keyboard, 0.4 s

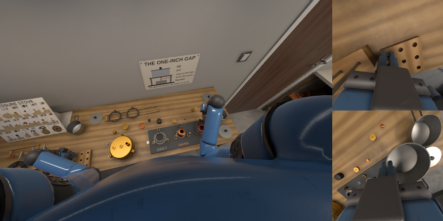R 273 694 374, 5 97 24, 98 0 -21, 5. L -639 816 109, 6 98 18, 95 0 -31, 11. Base. Camera 859, 0 87 49, 100 0 0

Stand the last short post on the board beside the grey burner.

R> x5 L> d10 r36 k1 x11
